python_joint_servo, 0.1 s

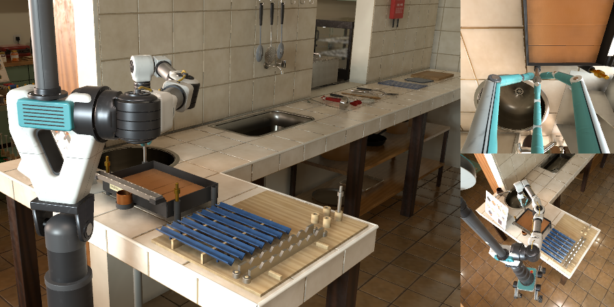R joints 87 3 -77 39 -103 95 95, 683 42 162, 1 -1 -100, -51 86 -1, 14, tips 0 -14 198, 11 7 198, -12 7 198. Torso joints 468. Base. Camera -1115 -669 743, 93 20 -31, 21 -98 2
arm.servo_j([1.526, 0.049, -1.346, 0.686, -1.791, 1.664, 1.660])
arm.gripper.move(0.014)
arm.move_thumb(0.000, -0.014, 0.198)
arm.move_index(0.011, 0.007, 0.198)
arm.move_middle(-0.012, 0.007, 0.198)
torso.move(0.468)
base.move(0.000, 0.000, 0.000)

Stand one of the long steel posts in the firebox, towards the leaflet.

arm.servo_j([1.497, 0.052, -1.355, 0.692, -1.800, 1.635, 1.663])
arm.gripper.move(0.000)
arm.move_thumb(0.000, 0.001, 0.193)
arm.move_index(-0.009, -0.004, 0.189)
arm.move_middle(0.008, -0.005, 0.189)
